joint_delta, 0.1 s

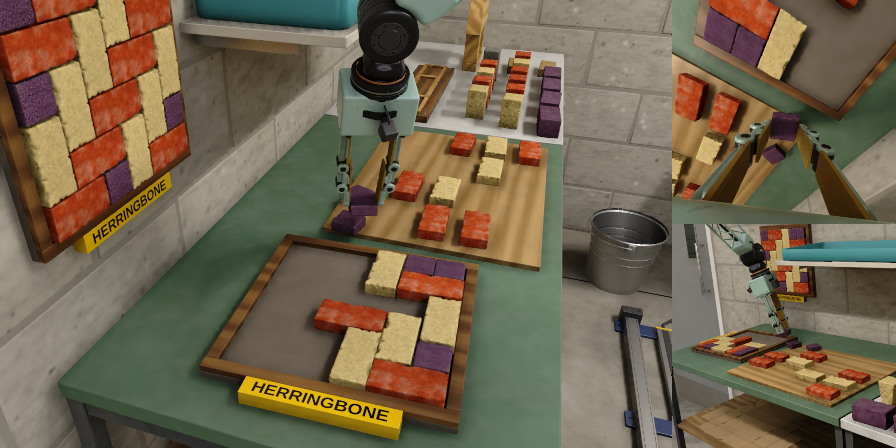R joints -1 38 98 -25 39 87, 873 -73 115, 15 -26 -95, 92 40 3, 51. Torso joints 29. Base. Camera 621 846 622, 27 -81 -52, -95 -32 1

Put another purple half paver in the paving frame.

R466536420529580584489 B500500500
